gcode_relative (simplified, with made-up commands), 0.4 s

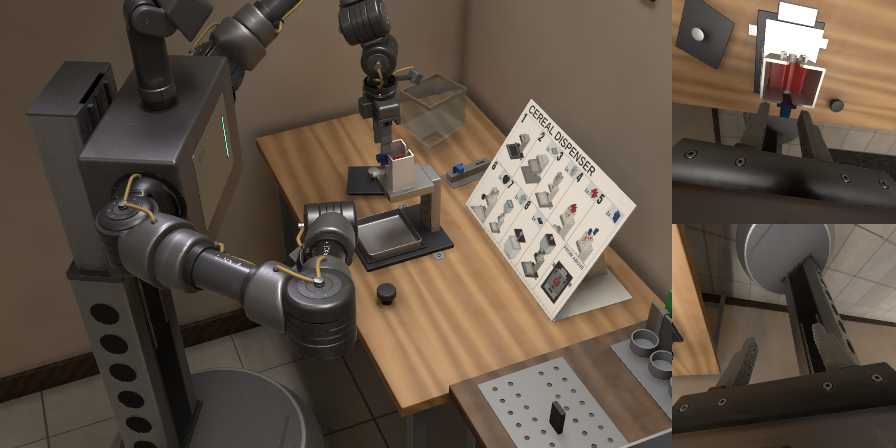R 280 -115 184, -45 28 -85, -52 -85 0, 68. L 417 263 275, 1 -1 -100, 42 -91 2, 36. Base. Camera 597 -1283 1342, -14 76 -64, 99 14 -5

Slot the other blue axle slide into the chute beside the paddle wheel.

T2 G91 G1 X55.5 Y69.2 Z4.0 A-1.2 B-2.4 C-19.4 S35.7
